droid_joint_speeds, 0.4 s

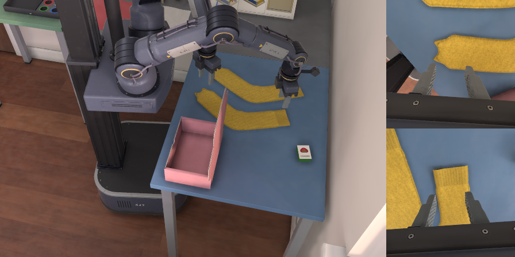R joints -5 59 -2 67 -22 57 9, 604 -158 107, 0 0 -100, 15 -99 0, 46. L joints -54 51 -12 114 -9 30 97, 310 -55 107, 0 0 -100, 69 -73 0, 46. Torso joints 558. Base. Camera 314 -1235 1257, -3 63 -78, 100 5 0

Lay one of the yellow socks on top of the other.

[0.08, 0.27, -0.04, -0.03, -0.03, -0.26, 0.01, 0.59, 0.07, 0.43, -0.01, -0.05, 0.01, -0.38, 0.00, 0.58, 0.000, 0.000, 0.000, 0.000]
